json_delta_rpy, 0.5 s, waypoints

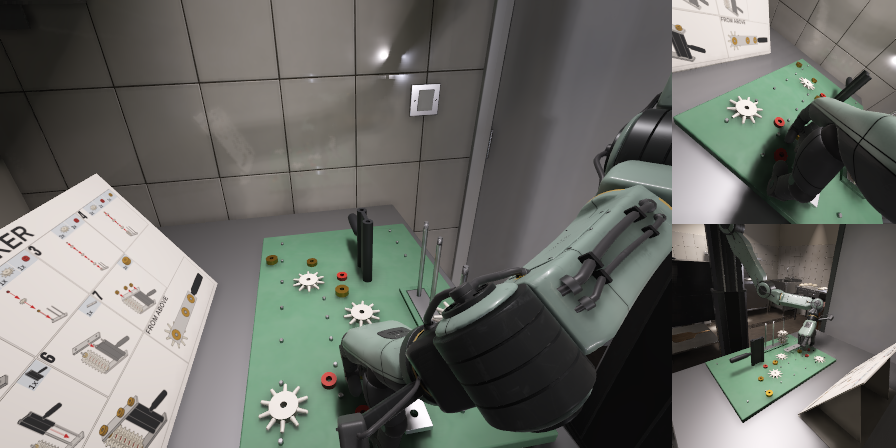R 609 237 27, 10 3 -99, 32 -95 0, 20, tips 23 29 129, 23 83 131, 8 52 90, -13 48 79. Base. Camera 631 481 422, 2 -89 -46, -100 0 -4

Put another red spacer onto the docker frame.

{"arm": {"position": {"x": 0.5, "y": 0.4, "z": -12.7}, "rotation": {"roll": 0.0, "pitch": -0.1, "yaw": 0.1}, "grip": 0.13, "thumb": {"thumb_x": 0.0, "thumb_y": 2.3, "thumb_z": -0.6}, "index": {"index_x": 0.0, "index_y": -2.7, "index_z": -0.6}, "middle": {"middle_x": 0.0, "middle_y": 0.0, "middle_z": -0.6}, "ring": {"ring_x": 0.0, "ring_y": 0.1, "ring_z": 0.2}}, "base": {"forward": 0.1, "left": 0.0, "turn_left": 0.0}}
